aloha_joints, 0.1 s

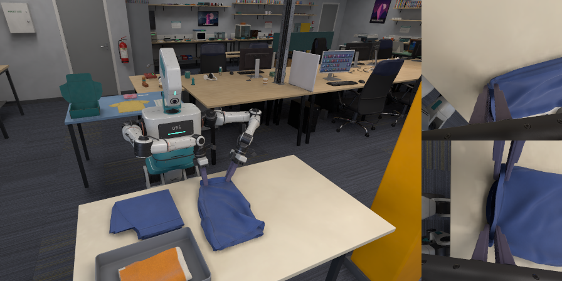R joints 97 -2 -98 106 -98 79 24, 340 101 777, 20 9 -98, 98 -9 19, 12. L joints 61 86 -69 129 -78 59 -58, 354 231 779, 14 -50 -86, 98 -4 18, 11. Torso joints 215. Base. Camera 1405 -305 1635, -82 34 -46, 37 93 1
[1.063, 1.505, -1.199, 2.258, -1.361, 1.035, -1.013, 0.09, 1.700, -0.032, -1.702, 1.851, -1.704, 1.380, 0.418, 0.09, 0.215, 0.000, 0.000, 0.000]

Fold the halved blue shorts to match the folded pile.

[1.057, 1.501, -1.203, 2.254, -1.381, 1.023, -1.010, 0.04, 1.700, -0.039, -1.716, 1.845, -1.718, 1.382, 0.423, 0.05, 0.215, 0.000, 0.000, 0.000]
